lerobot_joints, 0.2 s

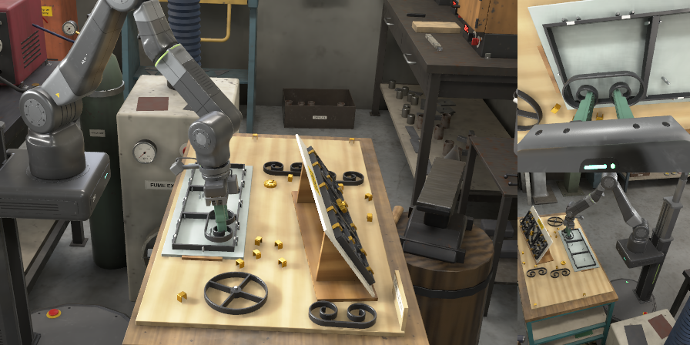R joints 24 46 85 4 42 -27, 528 -271 56, 13 -1 -99, 0 100 -1, 33. Torso joints 501. Base. Camera 641 -1632 858, -2 90 -44, 100 4 3
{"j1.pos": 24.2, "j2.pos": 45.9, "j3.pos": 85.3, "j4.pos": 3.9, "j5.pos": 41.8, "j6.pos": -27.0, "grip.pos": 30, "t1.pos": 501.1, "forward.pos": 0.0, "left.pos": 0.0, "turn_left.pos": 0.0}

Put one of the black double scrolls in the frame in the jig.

{"j1.pos": 24.1, "j2.pos": 46.2, "j3.pos": 85.6, "j4.pos": 4.2, "j5.pos": 41.1, "j6.pos": -27.1, "grip.pos": 18, "t1.pos": 501.2, "forward.pos": 0.0, "left.pos": 0.0, "turn_left.pos": 0.0}
